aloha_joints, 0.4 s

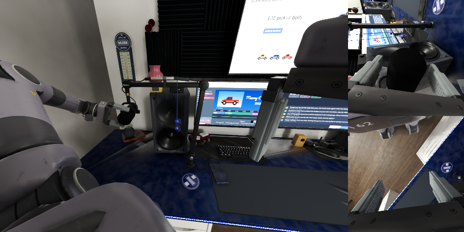R joints 144 1 -92 80 -37 98 -98, 276 43 1259, 0 0 -100, 0 100 0, 94. L joints 21 124 -80 71 -144 -80 -39, 270 668 1109, 84 -39 -39, -25 35 -90, 94. Torso joints 392. Camera 117 72 1353, 58 71 -39, 77 -63 0
[0.369, 2.169, -1.397, 1.235, -2.517, -1.390, -0.688, 1.00, 2.511, 0.017, -1.598, 1.397, -0.638, 1.709, -1.707, 1.00, 0.392]

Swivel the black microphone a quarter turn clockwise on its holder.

[0.493, 2.240, -1.621, 1.125, -2.449, -1.519, -0.695, 1.00, 2.511, 0.017, -1.597, 1.397, -0.638, 1.709, -1.707, 1.00, 0.392]
